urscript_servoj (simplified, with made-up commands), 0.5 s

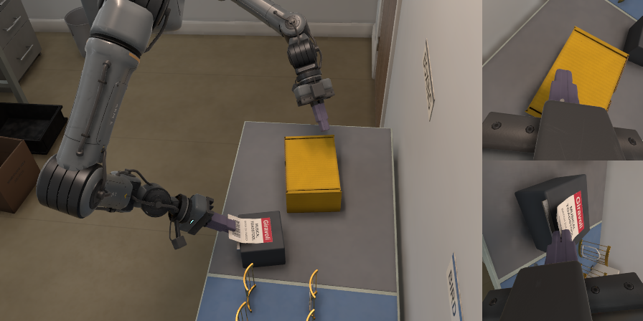R joints -34 47 -64 96 60 -5 -50, 139 -283 105, 79 3 -61, 61 3 79, 0. L joints 15 27 -51 90 -37 -17 22, 405 -18 173, 22 -71 -67, -96 -29 0, 0. Torso joints 658. Base. Camera 251 -1068 1142, -6 70 -72, 100 -1 -9
right: servoj([-0.5924, 0.8116, -1.1131, 1.6837, 1.0473, -0.0828, -0.8808])
right: rq_move(254)
left: servoj([0.2661, 0.4763, -0.8858, 1.5731, -0.6504, -0.3032, 0.3832])
left: rq_move(255)
set_torso([0.658])
set_base([0.000, 0.000, 0.0000])

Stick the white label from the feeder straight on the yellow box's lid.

right: servoj([-0.6559, 0.8853, -1.1194, 1.9527, 1.1409, -0.1233, -1.0502])
right: rq_move(255)
left: servoj([0.2658, 0.4780, -0.8852, 1.5743, -0.6511, -0.3031, 0.3836])
left: rq_move(254)
set_base([0.000, 0.000, -0.0001])
